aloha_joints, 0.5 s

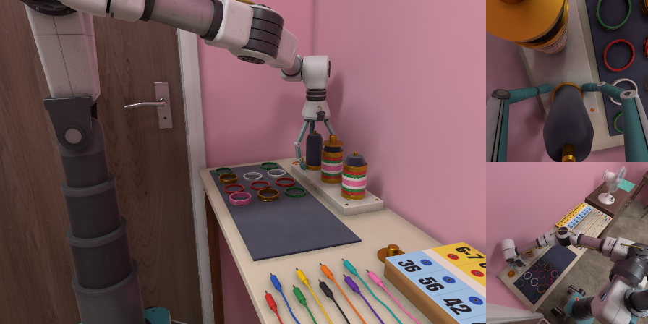R joints 74 -5 -98 52 81 -75 -75, 647 110 37, 0 0 -100, -71 71 0, 67, tips 0 -39 199, 34 20 199, -36 20 200. Torso joints 429. Base. Camera 170 -869 416, 23 92 -32, 97 -25 -4
[1.294, -0.091, -1.713, 0.912, 1.406, -1.309, -1.313, 0.38, 0.000, -0.039, 0.199, 0.034, 0.020, 0.199, -0.036, 0.020, 0.200, 0.429, 0.000, 0.000, 0.000]

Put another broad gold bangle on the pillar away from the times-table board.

[1.368, -0.051, -1.710, 1.015, 1.451, -1.355, -1.264, 0.38, 0.000, -0.039, 0.199, 0.034, 0.019, 0.199, -0.034, 0.019, 0.200, 0.428, 0.000, 0.000, 0.000]
